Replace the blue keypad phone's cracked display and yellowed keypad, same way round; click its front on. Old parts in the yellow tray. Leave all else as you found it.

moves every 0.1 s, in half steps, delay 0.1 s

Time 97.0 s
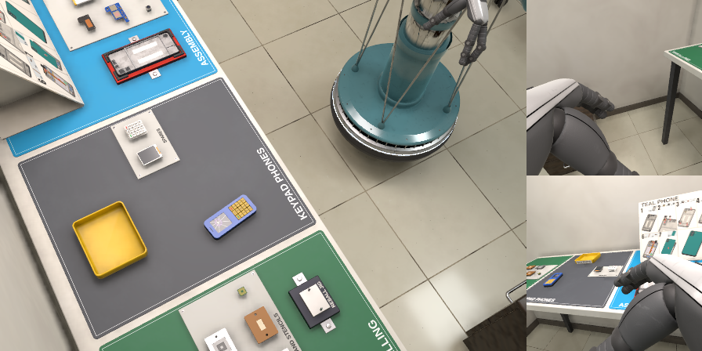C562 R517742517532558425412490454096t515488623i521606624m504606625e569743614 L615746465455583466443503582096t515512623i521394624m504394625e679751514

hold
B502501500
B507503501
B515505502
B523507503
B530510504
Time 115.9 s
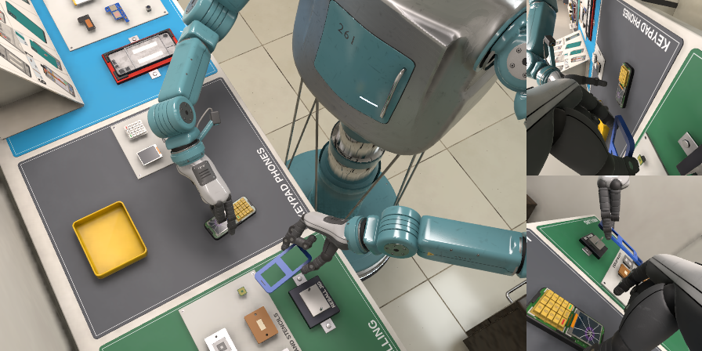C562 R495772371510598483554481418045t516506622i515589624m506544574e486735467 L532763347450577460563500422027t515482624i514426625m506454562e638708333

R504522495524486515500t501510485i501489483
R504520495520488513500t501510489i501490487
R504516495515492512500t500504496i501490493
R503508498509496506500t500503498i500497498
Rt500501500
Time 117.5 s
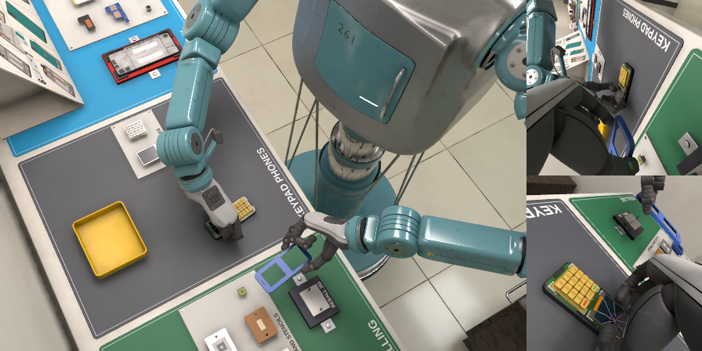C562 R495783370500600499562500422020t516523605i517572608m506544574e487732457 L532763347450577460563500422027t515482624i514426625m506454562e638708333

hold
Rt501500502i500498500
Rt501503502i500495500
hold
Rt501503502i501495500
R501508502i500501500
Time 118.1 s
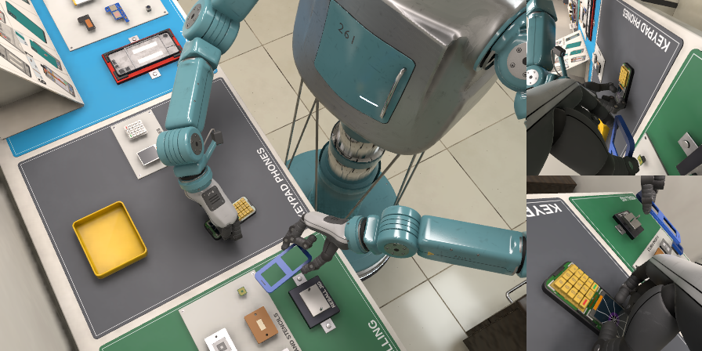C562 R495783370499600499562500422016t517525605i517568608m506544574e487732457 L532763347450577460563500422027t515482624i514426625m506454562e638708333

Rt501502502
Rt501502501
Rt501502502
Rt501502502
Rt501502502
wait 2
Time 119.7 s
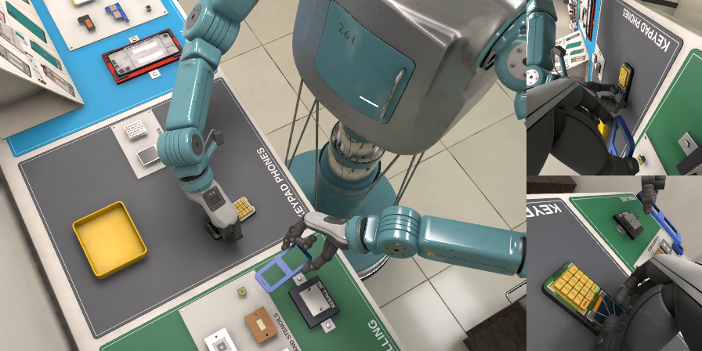C562 R495784370499600499562500422008t517532603i518567607m506544570e487733457 L532763347450577460563500422027t515482624i514426625m506454562e638708333

Rm500500497
Rm500500497
Rt500500501
R498504504t500499502m500499500
R498500504t500495502i500500501m500500505
R498496504t500492503i500503501m500500506
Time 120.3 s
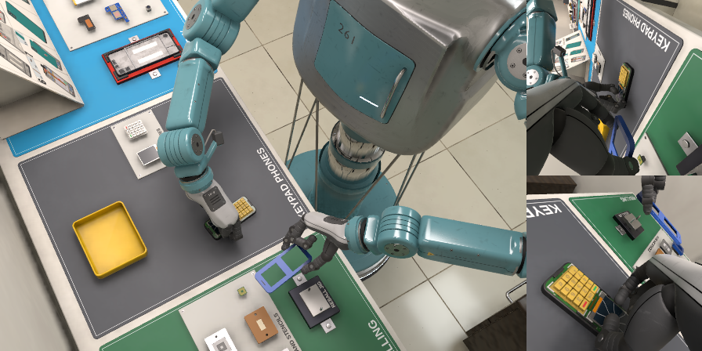C562 R496783370500600499563500422006t517533604i517566607m506543567e487733457 L532763347450577460563500422027t515482624i514426625m506454562e638708333

R497494502t500493502i500502500m500500506
Rt499490502i499506500m500500504
Ri499504500
Rt499497500
hold
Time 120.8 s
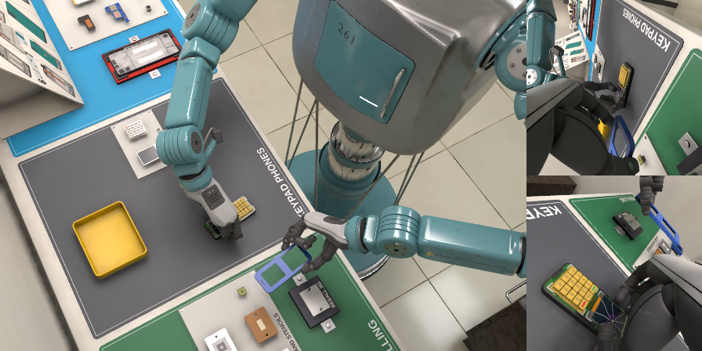C562 R495783370500600499562500422021t517521607i517572608m506543574e487732457 L532763347450577460563500422027t515482624i514426625m506454562e638708333

R500504500
R500508500
R502510499
R501512502
R501510502
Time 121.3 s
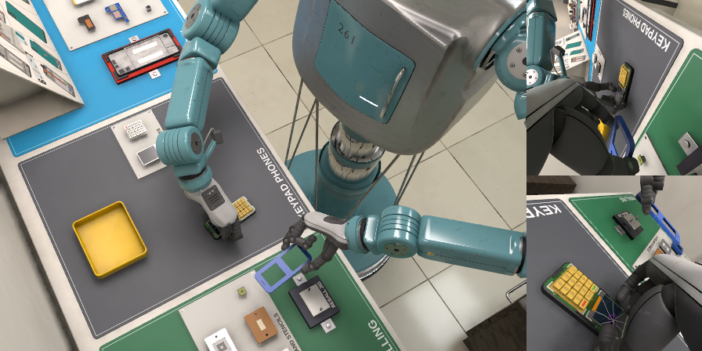C562 R495783370500600499562500422020t516523605i517572608m506543574e487732457 L532763347450577460563500422027t515482624i514426625m506454562e638708333

hold
Rt501499502
hold
Rt502498503
hold
R499504503
R499498503
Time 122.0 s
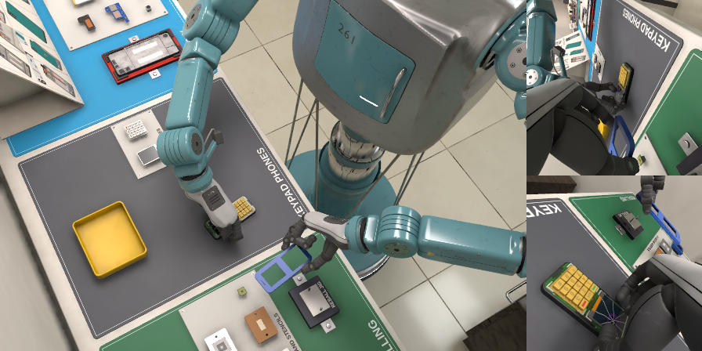C562 R495783370499600499562500422020t516523606i517572608m506543574e487732457 L532763347450577460563500422027t515482624i514426625m506454562e638708333

R499498506t502497502
L500500500498500501500
R499506503
R500510500t499501499
hold
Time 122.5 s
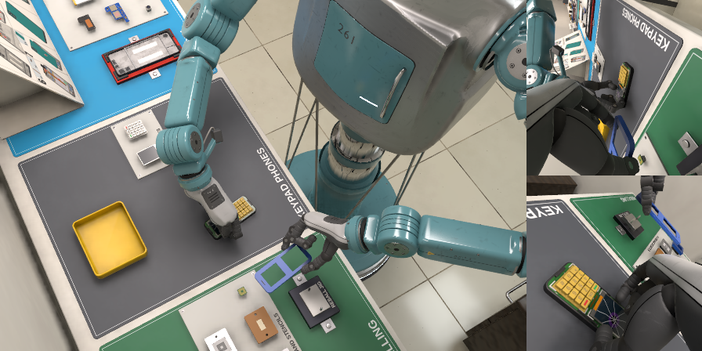C562 R495783371500600499562500422022t518520608i517572608m506543574e487733458 L532763347450576459563500422027t515482624i514426625m506454562e638709333

Rt498502499
hold
hold
Rt500505500i500495501
hold
Rt501502500
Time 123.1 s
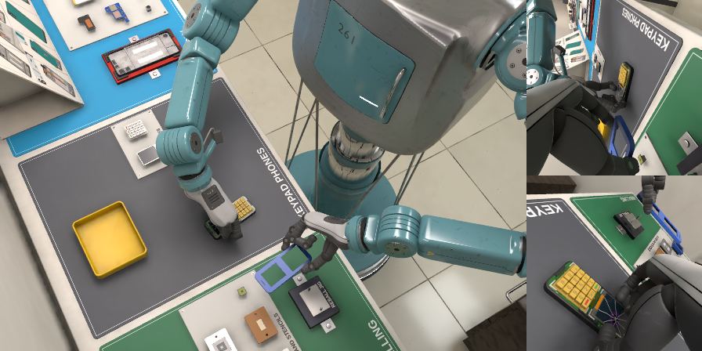C562 R495784370500600499562499422018t516523607i517570608m506543574e487733458 L532763347450576459563500422027t515482624i514426625m506454562e638709333

Rt500501499i500499499
Rt501503498i501497498m500500497
hold
Rt500504499i500496499m500500497
Ri500496499m500500497
hold
Rm500500497
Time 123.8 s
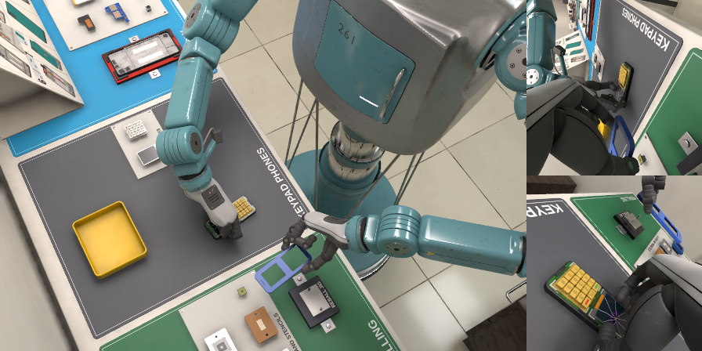C562 R495784370500600499562499422018t517523606i517570607m506543569e487733458 L532763347450576459563500422027t515482624i514426625m506454562e638709333

hold
R500500500m500500497
R500494500
R498480501
R498462501498500504500m500501498
R487454499494502509500
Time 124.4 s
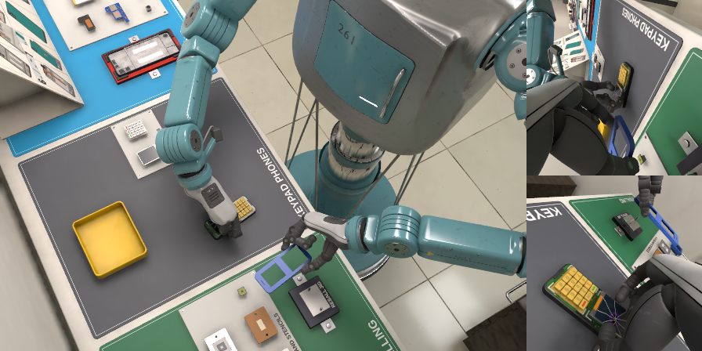C562 R495779371499600499562500422018t517523607i517570607m506544566e486732459 L532763347450576459563500422027t515482624i514426625m506454562e638709333

R465456494491504513500 Lt500483497i503517497
R439464490489506516500
R416474485486508519500
R404484484485508521500
R399494484485508524500
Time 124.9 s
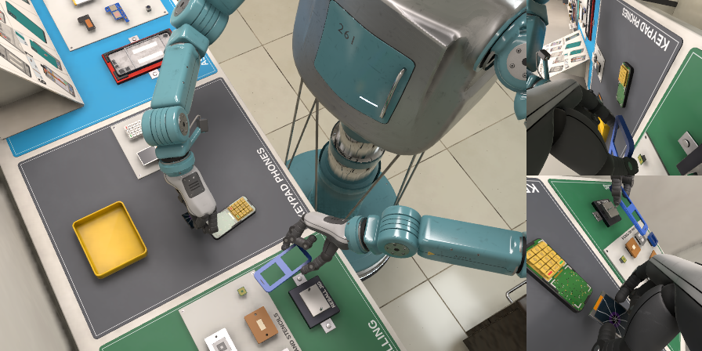C562 R477771367483598489558501418019t517523607i517570607m506544564e480728460 L532763347450576459563500422027t514482624i516426626m506454562e638709333

R399500484483508525500
R401502483482508524500
R411504484485508521500
R428508487489506516500 Lt502482497
R444512491493504512500
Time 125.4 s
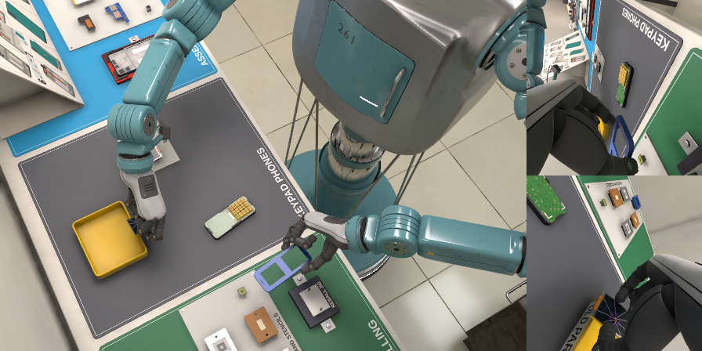C562 R452772363463590478552500415019t517523607i517570607m506544564e478725459 L532763347450576459563500422027t514482624i516426626m506454562e638709333

R456514490495502508500
R470512493496502505500
R484506498
Lt503483497
hold
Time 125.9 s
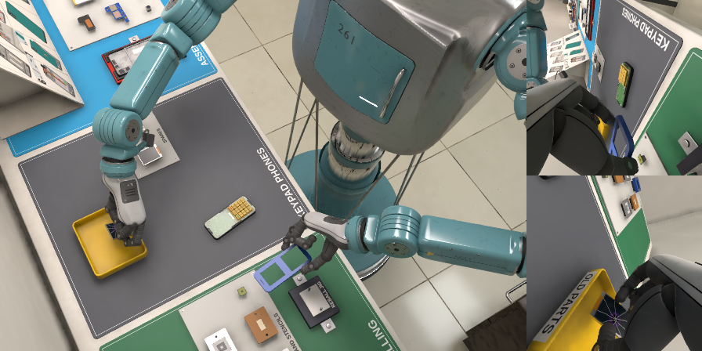C562 R444774361460588476551499414019t517523607i517570607m506544564e478724457 L532763347450576459563500422027t514482624i516426626m506454562e638709333

hold
hold
R504518502
R505536504
R505542504
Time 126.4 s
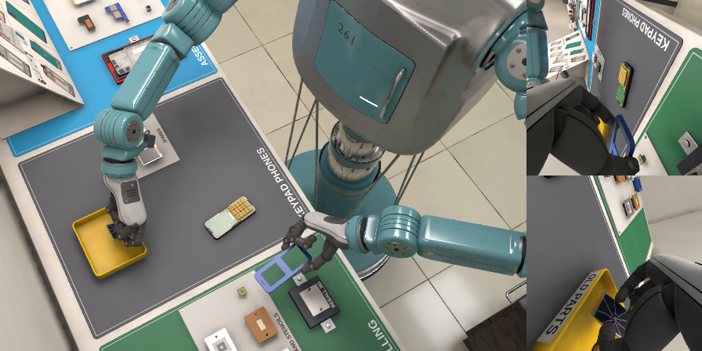C562 R445777362460588476551500414019t517523607i517570607m506544564e479725457 L532763347450576459563500422027t515482624i516426626m506454562e638709333

R501538502
R500528500501502502500
R500518500t500503499
R500508500500500500500t500501500i500499500
Rt500499500i500501500
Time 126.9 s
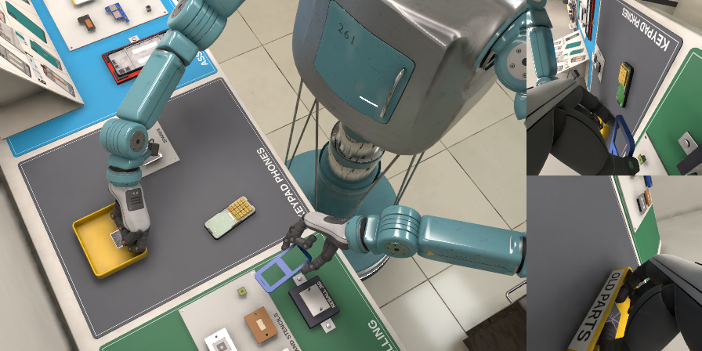C562 R445784362459588476550500414018t516524606i517569607m506544564e481726455 L532763347450576459563500422027t515482624i516426626m506454562e638709333

Rt500498500i500502500
Rt500497500i500503500
Rt499496500i499505500m500499504
Rt500497500m500500506
Rm500500506
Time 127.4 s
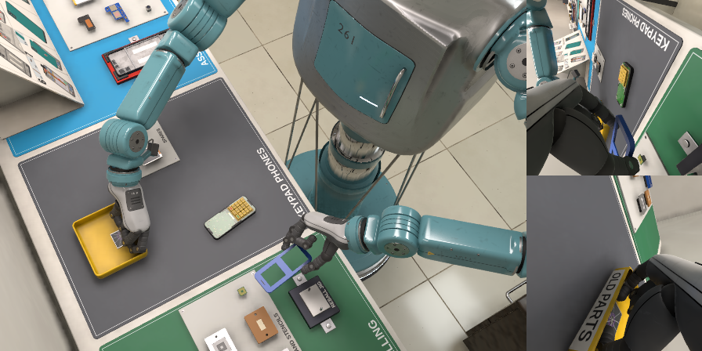C562 R445784362459588476550500414024t516519606i516574607m506544568e481726455 L532763347450576459563500422027t515482624i516426626m506454562e638709333

Rm500500506
hold
hold
R500482500502500499500t500501500i500499500m500500501 Lt503482497i501517496
R499464503504500495500t500502500i500498500
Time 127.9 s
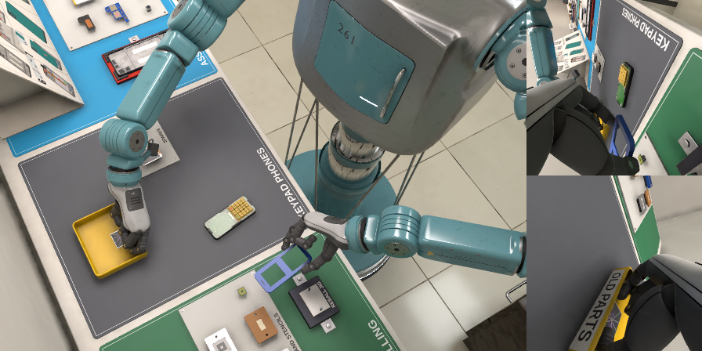C562 R445783362459588477550500414025t516519606i516575607m506544574e480726456 L532763346450576459563500422027t515482624i515426626m506454562e638709333

R501452513506498491500
R504452528507498486500t500501500
R509462558510498482500i500498500
R514476584513498480500i500500501
R515488597515498476500i500498500
